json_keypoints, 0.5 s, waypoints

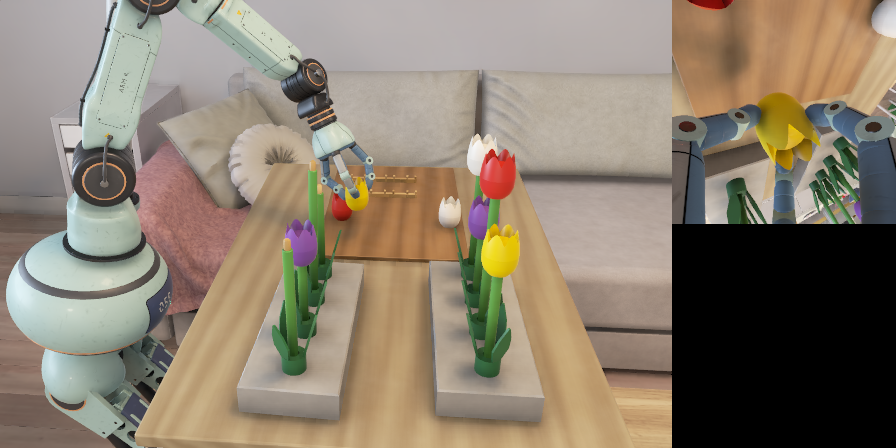R 464 98 125, 43 -23 -87, 78 -39 49, 42, tips 0 -30 145, 26 14 145, -24 14 146. Base. Camera 533 -1145 665, -8 89 -45, 100 8 -1
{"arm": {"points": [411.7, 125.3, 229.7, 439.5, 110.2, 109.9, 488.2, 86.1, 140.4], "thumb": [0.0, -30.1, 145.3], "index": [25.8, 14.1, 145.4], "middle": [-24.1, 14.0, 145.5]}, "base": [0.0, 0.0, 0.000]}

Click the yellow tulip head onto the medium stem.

{"arm": {"points": [391.1, 6.5, 368.0, 418.2, -13.1, 250.4, 452.1, -38.3, 271.9], "thumb": [0.0, 1.3, 129.3], "index": [-13.2, -5.9, 119.4], "middle": [13.7, -8.0, 118.8]}, "base": [-0.1, 0.1, 0.000]}
